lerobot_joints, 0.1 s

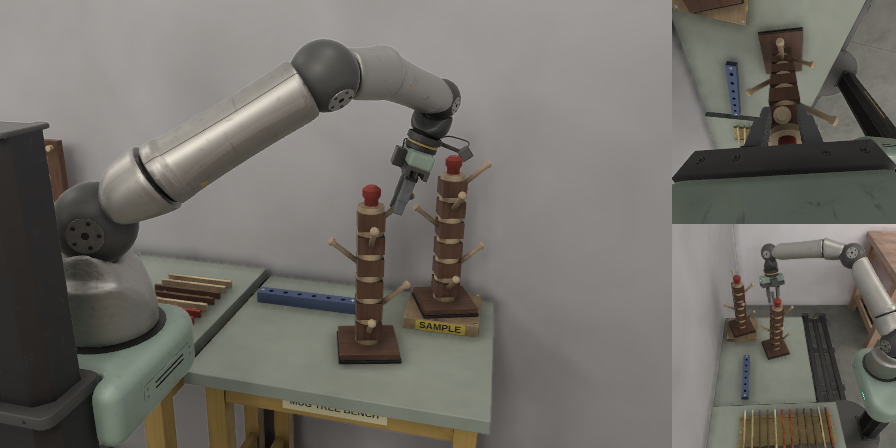R joints 68 55 53 68 -27 87 -127, 497 -357 1045, -10 31 -94, -96 -28 0, 33. Torso joints 573. Base. Camera -635 -524 1391, 92 24 -32, 25 -97 1
{"j1.pos": 68.1, "j2.pos": 55.5, "j3.pos": 52.7, "j4.pos": 68.3, "j5.pos": -27.1, "j6.pos": 86.7, "j7.pos": -127.0, "grip.pos": 30, "t1.pos": 573.4, "forward.pos": 0.0, "left.pos": 0.0, "turn_left.pos": 0.0}

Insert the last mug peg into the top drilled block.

{"j1.pos": 68.0, "j2.pos": 55.5, "j3.pos": 52.7, "j4.pos": 67.8, "j5.pos": -27.0, "j6.pos": 87.1, "j7.pos": -127.1, "grip.pos": 30, "t1.pos": 573.4, "forward.pos": 0.0, "left.pos": -0.2, "turn_left.pos": 0.0}
